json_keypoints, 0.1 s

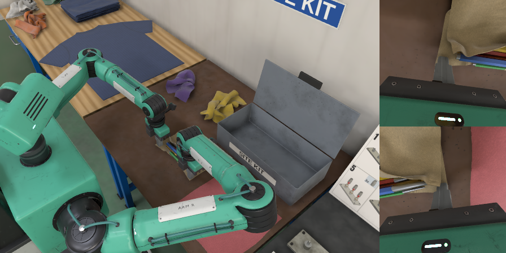R 484 -111 14, -1 0 -100, -2 -100 0, 0. L 486 98 15, 1 0 -100, -2 -100 0, 0. Base. Camera 49 -682 1012, 43 56 -71, 78 -62 -2
{"right": {"points": [484.9, -111.8, 133.6, 483.8, -101.5, 13.7, 483.5, -121.5, 13.6]}, "left": {"points": [484.3, 97.6, 135.2, 485.4, 87.5, 15.2, 485.8, 107.5, 15.2]}, "base": [0.0, 0.0, 0.000]}

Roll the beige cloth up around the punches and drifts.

{"right": {"points": [484.8, -112.3, 129.9, 483.6, -102.0, 10.0, 483.3, -122.0, 9.9]}, "left": {"points": [484.2, 97.1, 131.5, 485.3, 87.1, 11.5, 485.6, 107.0, 11.5]}}
